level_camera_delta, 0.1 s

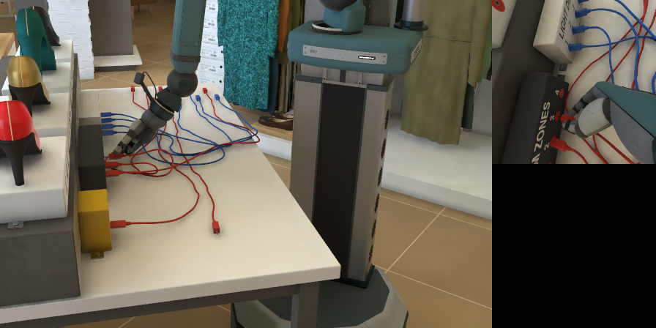R -304 590 1373, -59 42 -69, -20 75 63, 2, tips 16 34 124, 16 59 125, 7 45 63. Base. Camera 628, 1 41 91, 100 -2 0

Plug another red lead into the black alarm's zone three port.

R497501500499501499498t501506499i501494498m500500500 B500500500
